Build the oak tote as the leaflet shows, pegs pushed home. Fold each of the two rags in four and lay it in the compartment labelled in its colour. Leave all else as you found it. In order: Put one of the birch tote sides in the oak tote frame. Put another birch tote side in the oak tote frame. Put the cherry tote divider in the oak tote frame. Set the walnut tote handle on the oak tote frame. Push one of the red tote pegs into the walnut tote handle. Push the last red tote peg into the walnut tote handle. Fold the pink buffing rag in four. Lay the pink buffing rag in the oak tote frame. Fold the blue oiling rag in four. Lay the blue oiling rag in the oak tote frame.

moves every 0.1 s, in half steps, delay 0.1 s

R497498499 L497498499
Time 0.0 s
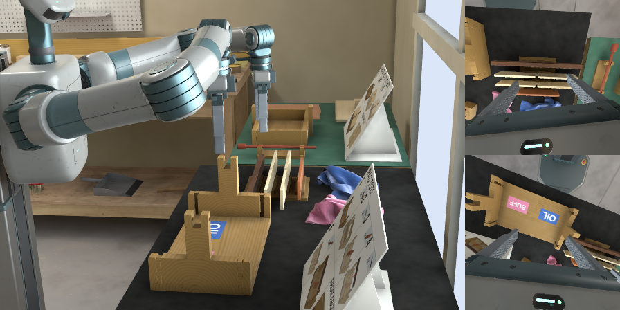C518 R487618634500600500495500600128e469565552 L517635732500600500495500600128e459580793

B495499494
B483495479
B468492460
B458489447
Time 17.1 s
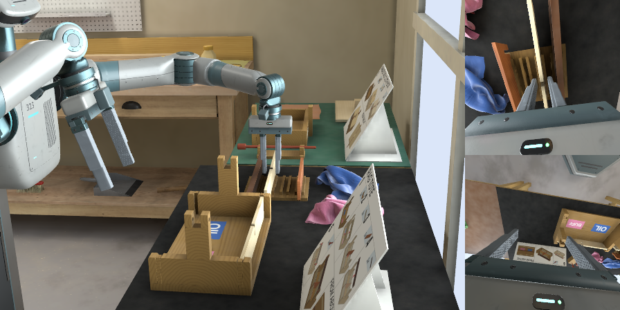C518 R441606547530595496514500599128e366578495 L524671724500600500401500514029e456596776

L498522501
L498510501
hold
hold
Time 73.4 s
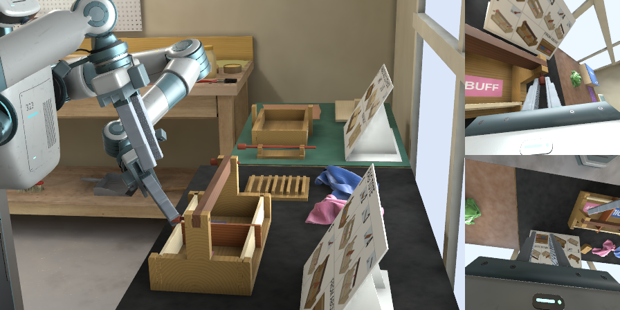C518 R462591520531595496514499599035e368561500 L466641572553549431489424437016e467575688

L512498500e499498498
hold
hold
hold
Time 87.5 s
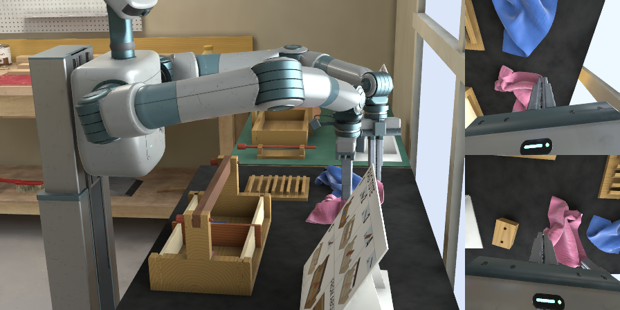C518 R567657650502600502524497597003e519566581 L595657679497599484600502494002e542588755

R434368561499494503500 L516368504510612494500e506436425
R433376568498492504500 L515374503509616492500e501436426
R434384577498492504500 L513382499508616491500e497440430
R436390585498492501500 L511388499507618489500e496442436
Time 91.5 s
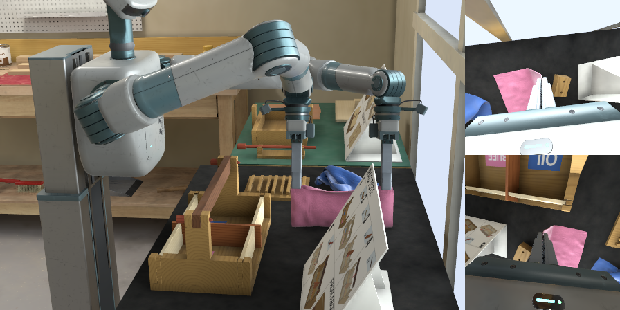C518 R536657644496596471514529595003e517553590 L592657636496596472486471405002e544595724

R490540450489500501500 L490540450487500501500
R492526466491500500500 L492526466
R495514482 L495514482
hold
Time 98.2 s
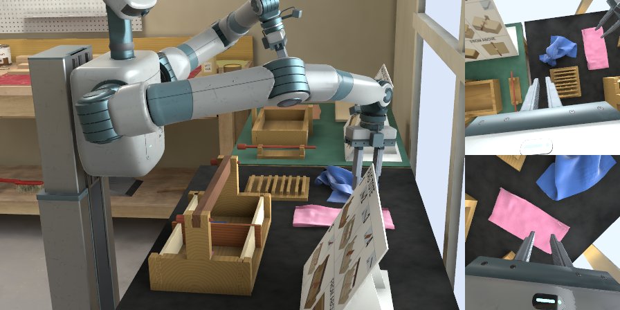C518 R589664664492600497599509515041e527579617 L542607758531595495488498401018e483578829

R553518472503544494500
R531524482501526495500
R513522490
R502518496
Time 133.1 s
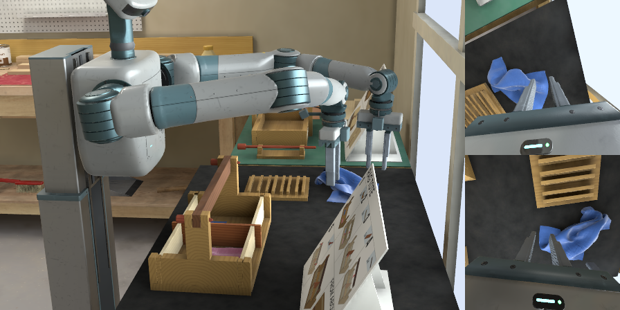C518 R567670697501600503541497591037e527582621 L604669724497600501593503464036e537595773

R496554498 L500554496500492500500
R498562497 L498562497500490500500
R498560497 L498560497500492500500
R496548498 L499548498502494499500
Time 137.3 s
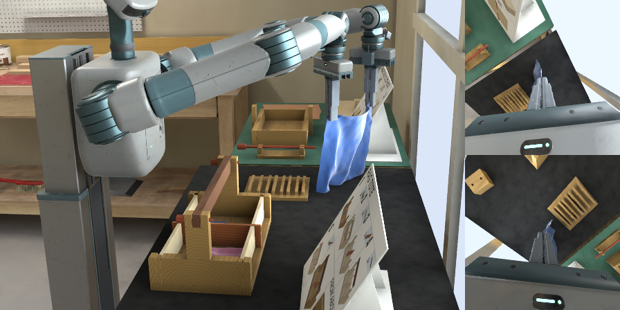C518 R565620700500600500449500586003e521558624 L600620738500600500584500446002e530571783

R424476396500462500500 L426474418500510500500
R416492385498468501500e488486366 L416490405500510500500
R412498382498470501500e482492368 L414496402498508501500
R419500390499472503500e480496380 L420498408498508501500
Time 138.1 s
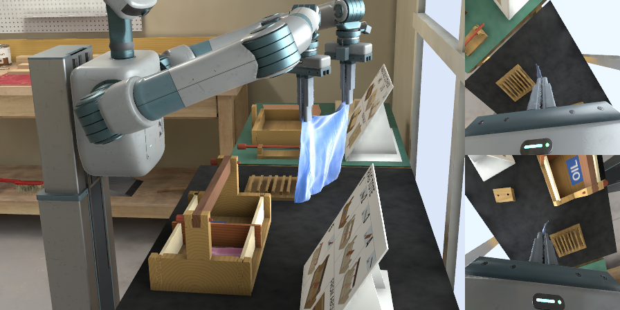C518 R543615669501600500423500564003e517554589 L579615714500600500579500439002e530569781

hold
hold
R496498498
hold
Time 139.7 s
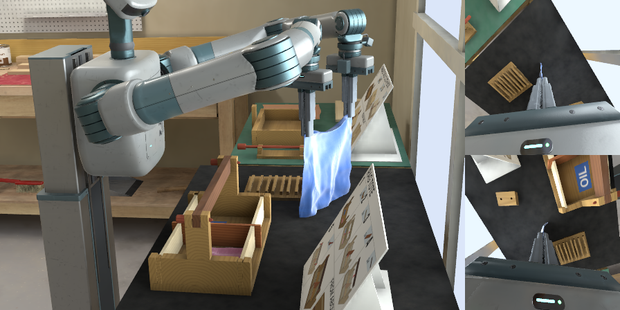C518 R547626661502600498422503562003e517561582 L582626706502600498579497438002e534574776

R560570447489500485500e504530486 L560568447489500485500
R562570446488500484500 L562568446488500484500
R563570445488500484500 L563568445488500484500
R563570445488500484500 L563568445488500484500
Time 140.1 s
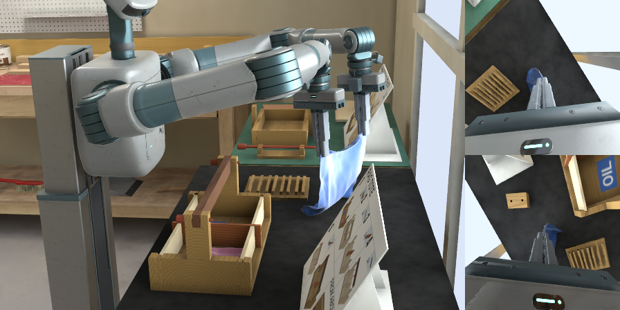C518 R557638653510599492422512562003e518566580 L592638698509599492578488438002e537582772

R563568445488500484500 L564570447488500484500e518546462
R563568445489500485500 L563570445488500484500e514544464
R563568445489500485500 L564568447488500484500
R562566448489500485500 L562568446488500484500
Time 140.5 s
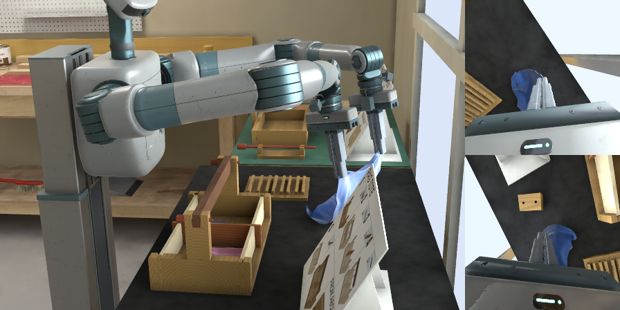C518 R568650644518597486424523561003e519572578 L603650689517597486576478440002e540589766

R556562452489500485500 L557562451489500485500
R550554458490500487500 L550554458490500487500
R537540467491500489500 L537540467491500489500
R526526476 L525526479
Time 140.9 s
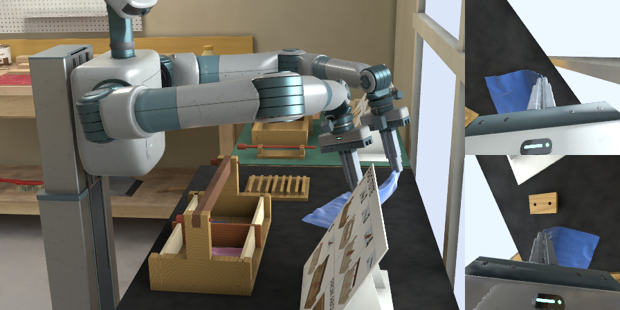C518 R578660637524595480426531559003e520578578 L613660682524595481575469441002e541596760

R512514489 L512514489
R504506495
L499500498499500498500
hold
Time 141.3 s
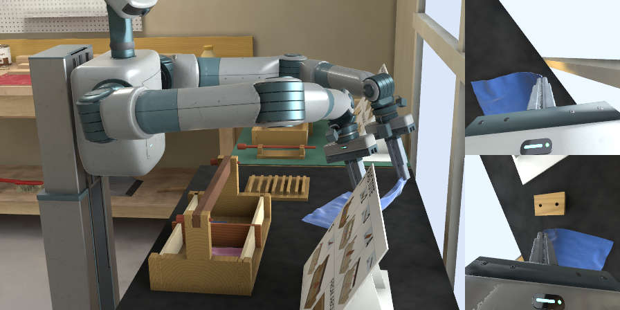C518 R580663635526594479426534558002e520579578 L615663680527594479574466442002e542598759

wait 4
R498498501
hold
hold
R490498506499500498500 L490496506
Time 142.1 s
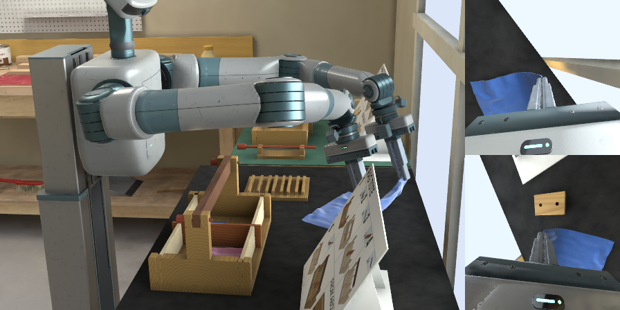C518 R580663635526594479426534558002e520579578 L615663680527594479574466442002e541598759

R479498516 L480496514499500498500
R462498531498500497500 L462496531498500497500
R446498547497500495500 L448498546
R429502561495500496500 L432504562495500496500e469506591
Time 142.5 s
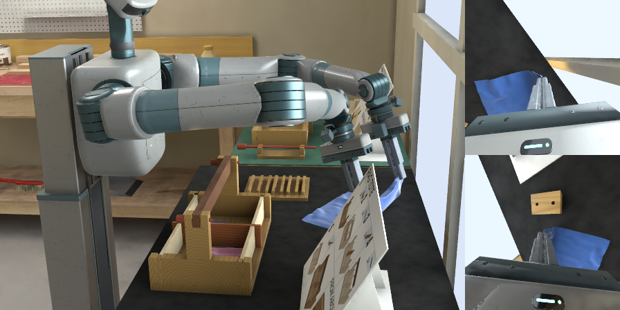C518 R577663638528594478427535558002e520578579 L612663682528593478573464442002e541598763

R418510570495500496500 L420510569495500496500e460506603
R414522572495500496500 L414522572494500494500
R415532569494500494500 L413532570495500496500
R421542564 L419544565495500496500
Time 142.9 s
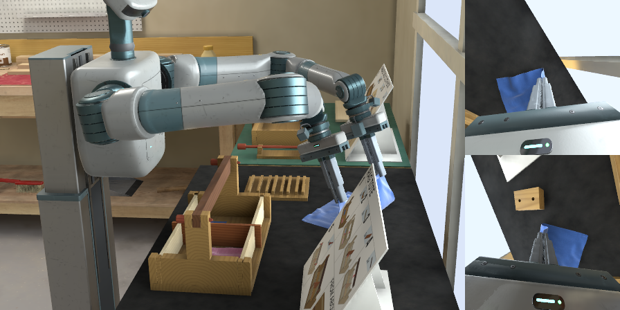C518 R563666650531592475428540557002e523579588 L598666695532592476572460443002e532599784

R427550558495500496500 L426550556
R436552548 L436552548496500498500
R443550542 L443550542
R453544534 L451544535
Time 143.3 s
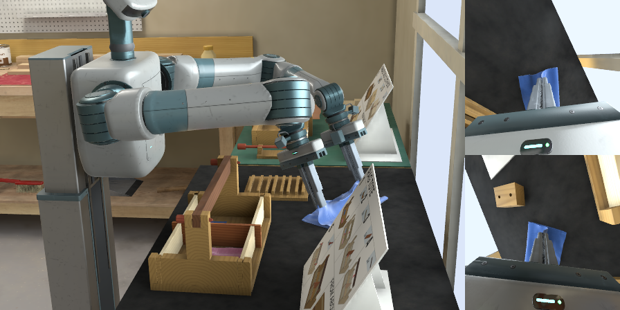C518 R552674659533591473429542556002e526584597 L587674704533591474571458444002e524604796

R460538527 L459538528
R470528520 L470528520
R477520513 L480518514
R488510507 L487508505
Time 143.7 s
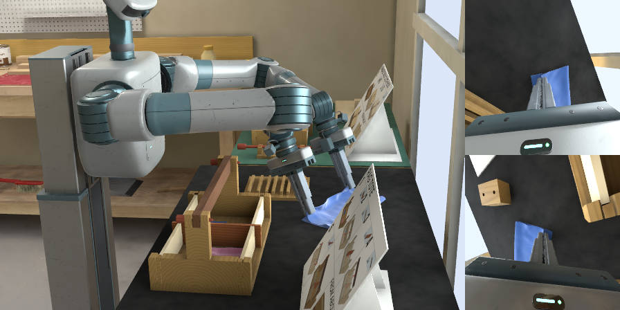C518 R547680663533591473429542556002e527588601 L582680708533590473571457444002e521607800

hold
hold
hold
R497498499
R497498499501500497510 L498498501500500500510
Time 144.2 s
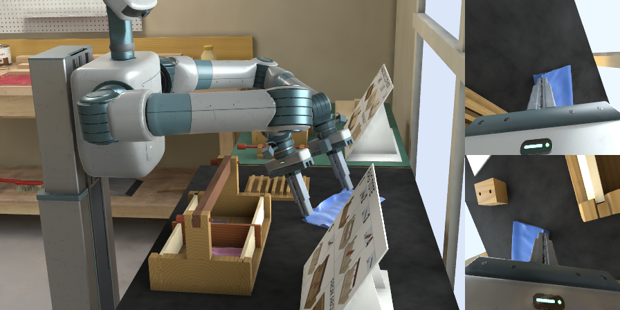C518 R546681664533591473429542556002e527589603 L581681708533591474571458444002e520607801

R496496500502500499509 L497496502500500500509
R494494501500500500513 L495492503500500500508
R490486506501500502500 L490486506
R483478510501500502500 L482478508503500501500
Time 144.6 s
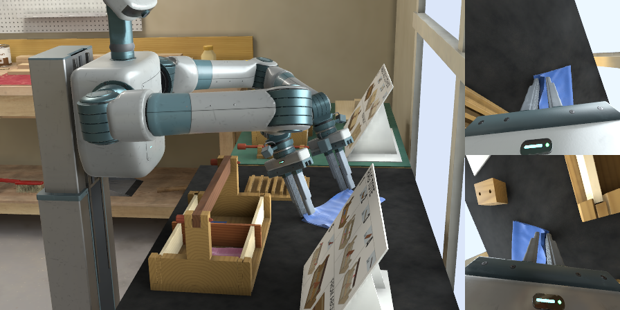C518 R545680664533591474429542556018e527589602 L581680709533591474571458444018e520607801

R477460516504500502500 L473470509503494505500
R472442516505500504500 L465464499505486509508
R475420501 L462462478502470512500
R480404477506502503500 L461464451502454515510e544482445
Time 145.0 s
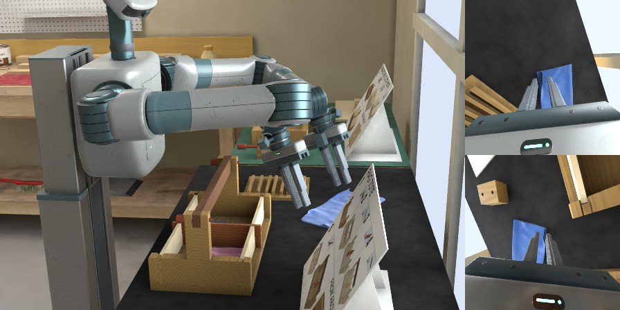C518 R541672667531592476428539557018e526584603 L576675710531592477577461448026e520604802

R488392442507504500500 L458468423499434519500e563486413
R492388410510508501500 L457470400500420521511
R494392381512510500500 L456474387499412522500
R496396364513510499500 L456476382499408522500
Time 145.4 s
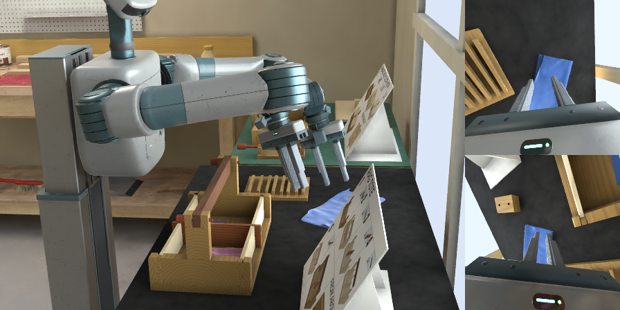C518 R540657657530593479429537560018e524575592 L570671698528595487593469478047e527602791

R496400357512510498500 L455476381497406523500
R497400354512510498500 L452474380497406523500
R497400354512510498500e392462343 L450474381497406523500e545496345
R499400353512512498500e381470349 L450476381499408522500
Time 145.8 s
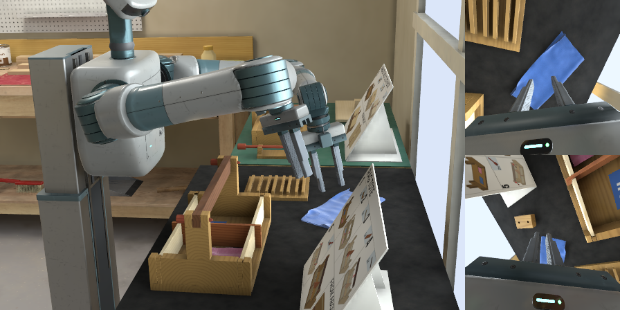C518 R540640634530594484433533567018e512566565 L563667679519598498594482529047e539603767

R496402352511512499500e377480361 L455482390499414522500
R496402352511512499500e375492374 L460490401499424519500
R497402354511510499500e374496388 L469504426497442515500
R497402359512510498500e375500403 L477516448498460508500
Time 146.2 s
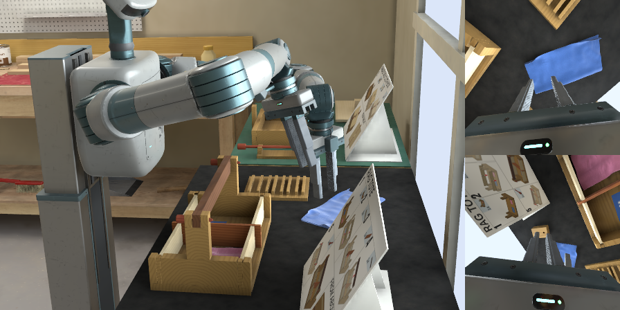C518 R541623607530595490438527574018e486561536 L556665659506600505569493572047e544603741

R499408369511510499500 L487522473498478504500
R497420386511510499500 L494522490498490501500
R499438413
R498458441504504500500 L499508503
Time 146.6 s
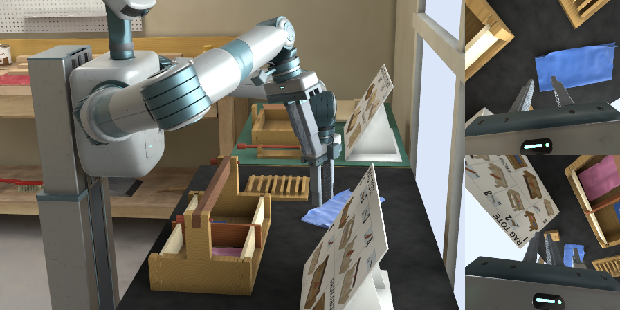C518 R541609587531595495442522579018e469562525 L555668655503600504562495578047e544606737

R498476469 L499502503
R498488488500502500500
hold
hold
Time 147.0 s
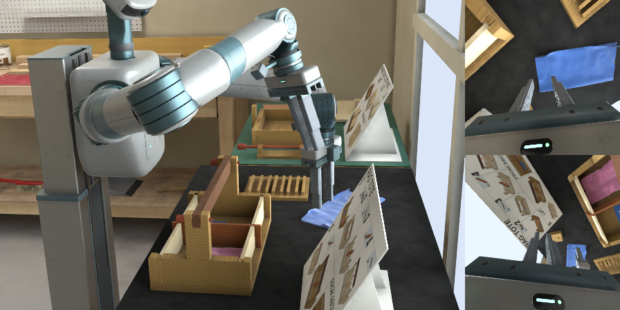C518 R541606582530595496443522579018e467563523 L555669655503600504562495578047e544606737

R499498503
hold
L498498501
hold
R499498505 L499498503
L500498504
hold
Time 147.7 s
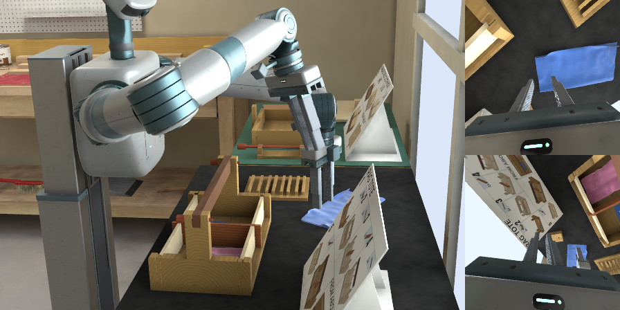C518 R541606582530595495443522579018e467563523 L555669655503600504562495578047e544606737

R499498505
hold
hold
hold
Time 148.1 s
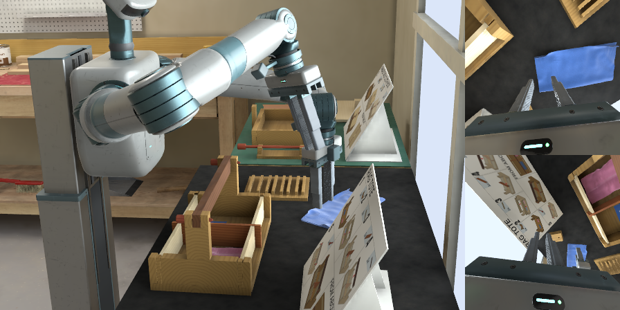C518 R541606583530595495443522579018e467563523 L555669655503600504562495578047e544606737

L497508502
L497520502
L496540500498500501500
L497554499
L497562499497498502500
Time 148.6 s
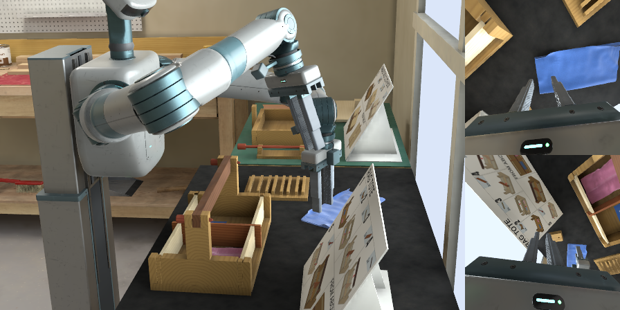C518 R541606583530595495443522579018e467563523 L555674655503600504562495578047e543610737

L496560500
L497548502
L497536502
L498522501
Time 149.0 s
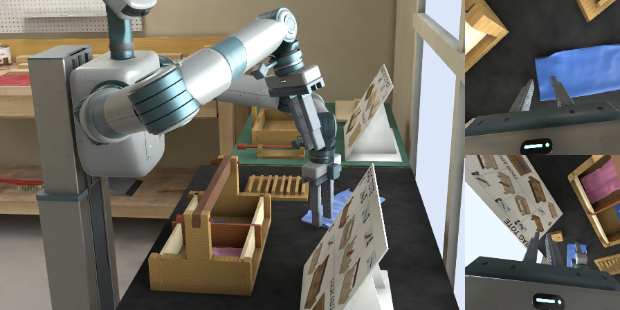C518 R541606583530595495443522579018e467563523 L554683655502600503561497579047e542615738

L498514501
hold
hold
hold
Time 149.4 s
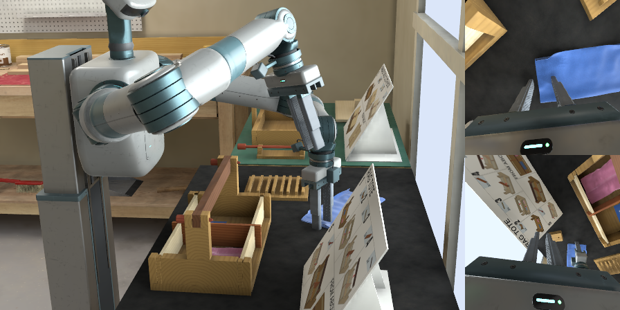C518 R541606583530595495443522579018e467563523 L554684655502600502561497579047e542616738

hold
L498506501500500500500
L499506503
L500506504500500500489
L502506508
L505506509500500500482
L503506510500500500500
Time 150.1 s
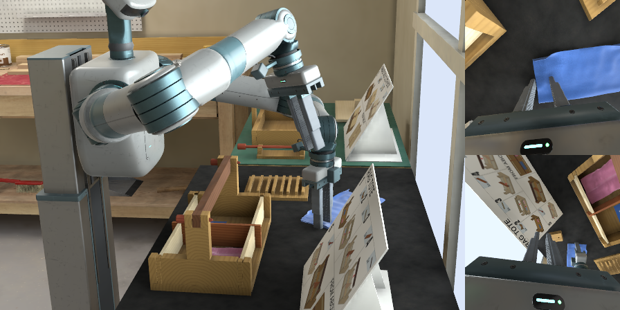C518 R541606583530595495443522579018e467563523 L555684656502600503561496579029e542616738

L504506511502500499490
L507506512502500499490
L505506513503500498490
L508506514503500498491
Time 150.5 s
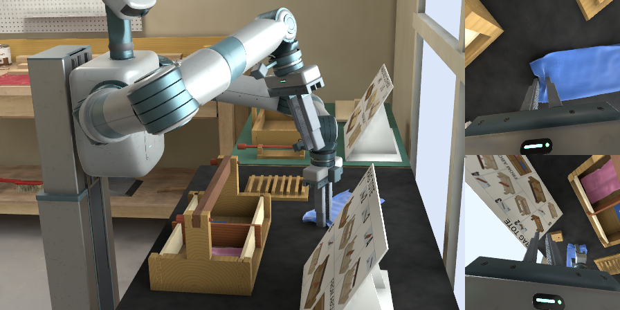C518 R541606583530595495443522579018e467563523 L556684657503600504562495579012e542616739

L506506515503500498494
L505506513502500499494
L505506513502500499494
L504506511
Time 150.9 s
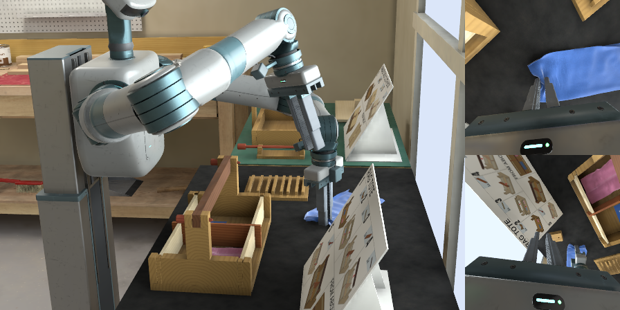C518 R541606583530595495443522579018e467563523 L557684658504600505562494578012e542615739

L503506510
hold
L500504507500500500495
L502496508500500500495
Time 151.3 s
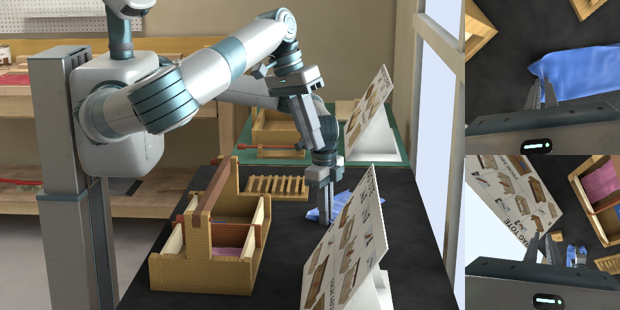C518 R541606583530595495443522579018e467563523 L557684659504600505562493578009e542615739

L504484511498500501495
L506460515495500503500
L511438519492500507500e504466528
R497496502 L517422525489500509500
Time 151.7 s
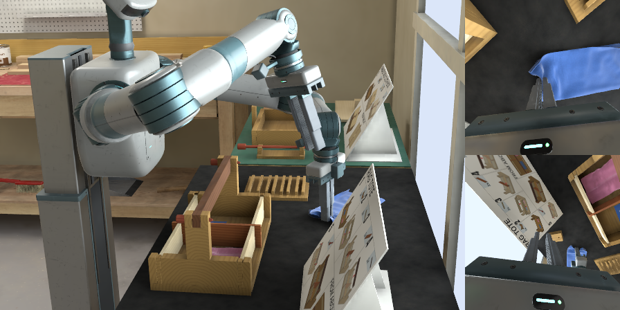C518 R541607583530595496443522579018e467563523 L559680660503600503562496578004e543613742

L524420534487500510500
L535424549484500512490
L544430560485500513500
L543442559485500513500
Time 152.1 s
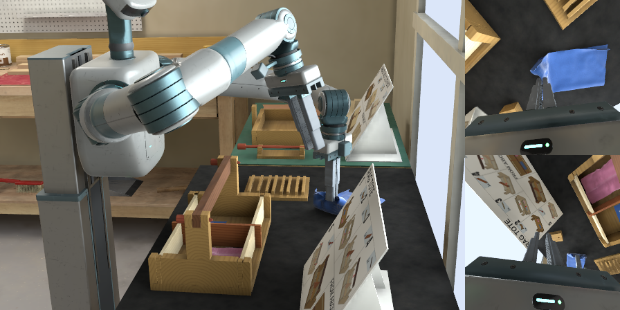C518 R541606583530595496443522579018e467563523 L563669666498600496562504578004e543608749

L534456547487500510500
L519472529
hold
L500494504
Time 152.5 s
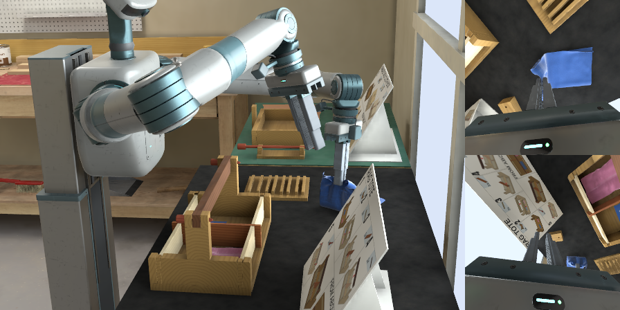C518 R541606583530595495443522579018e467563523 L568662673492599490561513578004e541606758

hold
hold
hold
L505500509498500504500
L510502517496500505500
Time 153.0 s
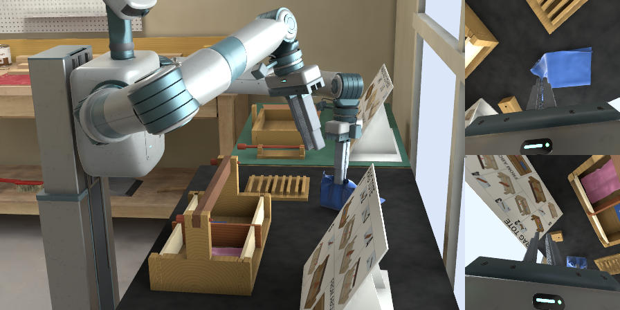C518 R541606583530595495443522579018e467563523 L569662673492599490561513578004e541605758

L522508531491500508500
L533512546485500511500
L545518562480500514500
L552520571479500516500
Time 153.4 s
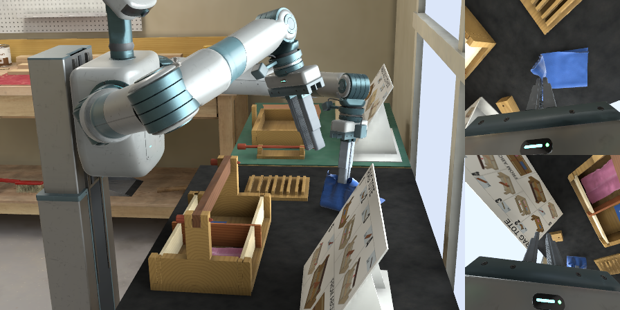C518 R541606583530595496443522579018e467563523 L573663679486598483561522577004e539608764

L554524575479498516500
L551530570481498515500
L545536559484500512500
L537542548488500507500
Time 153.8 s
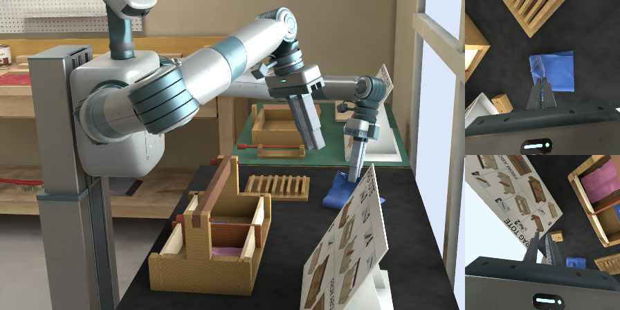C518 R541606583530595495443522579018e467563523 L582668691478593472557536574004e537613769

L530544540491500505500e497518499
L524546534493500504510
L520542530495500503504
L517534525497500502513
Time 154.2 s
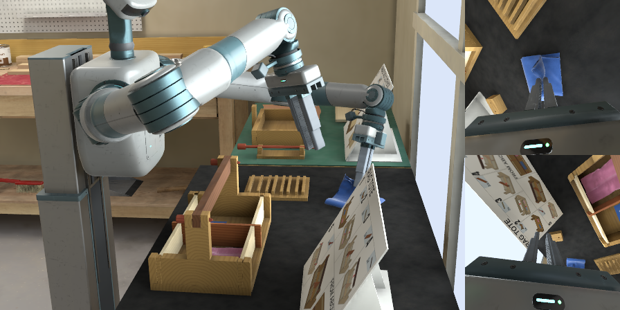C518 R541606583530595495443522579018e467563523 L587676697475591468556541572007e536616770

L515520522
L514506520
L515490522503500498500
L516478523506500494500
